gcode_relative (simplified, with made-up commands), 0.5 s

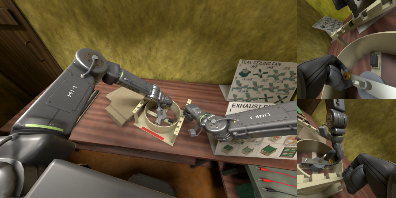R 468 -92 947, 30 17 -94, 82 45 35, 0, tips 18 37 68, 15 39 104, 5 37 63, -9 34 55, -19 32 50. L 550 9 863, 8 4 -100, -56 83 -1, 10, tips 9 -25 104, 12 -57 105, 5 -38 53, -9 -36 47, -18 -35 43. Base. Head 14 49. Camera 128 20 1415, 64 16 -75, 24 -97 0

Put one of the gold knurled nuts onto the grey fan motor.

T1 G91 G1 X0.1 Y0.0 Z0.0
T1 M100 (index) 0.0 3.1 1.0
T2 G91 G1 X3.6 Y2.3 Z1.9 A0.1 B-0.7 C-11.1 S0.0
T2 M100 (thumb) -0.2 0.0 -0.6
